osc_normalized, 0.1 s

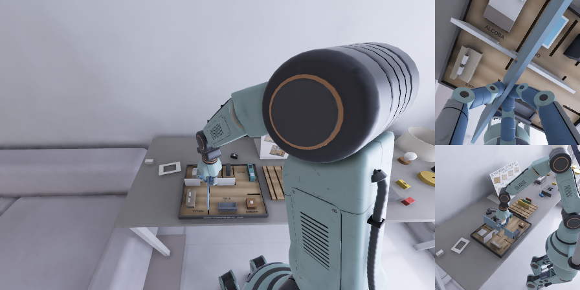R 402 86 129, 5 4 -100, -34 -94 -6, 2, tips 0 -12 146, 4 4 146, -7 5 144. Base. Camera 50 181 692, 67 -26 -69, -36 -93 0

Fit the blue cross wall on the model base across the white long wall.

[-0.001, -0.001, -0.012, 0.000, 0.000, 0.000, 0.99, 0.000, 0.000, 0.000, 0.000, 0.000, 0.000, 0.000, 0.000, 0.000, 0.000, 0.000, 0.000]
